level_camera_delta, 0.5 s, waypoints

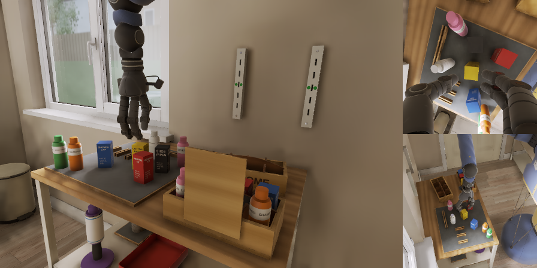R -189 157 681, 3 99 15, -18 15 -97, 50, tips 0 -37 177, 15 35 178, -15 35 178. Base. Camera 300, 1 24 97, 100 -4 0

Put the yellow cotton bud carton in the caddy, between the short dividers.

R499507501500499500501t500498500i500502500m500502500 B500500500
